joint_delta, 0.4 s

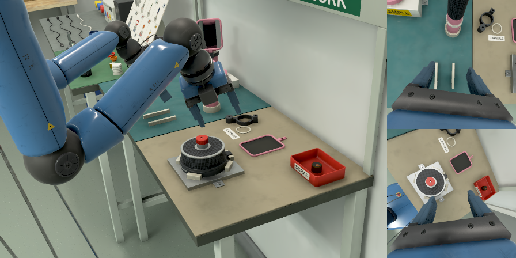R joints -19 1 118 5 -94 128, 483 -54 180, 38 23 -90, 90 -32 30, 75. L joints 26 -6 109 16 -79 146, 474 337 95, 48 -7 -87, -14 -99 0, 76. Torso joints 755. Base. Camera 119 -891 616, 30 84 -46, 92 -38 -8

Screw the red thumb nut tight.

done
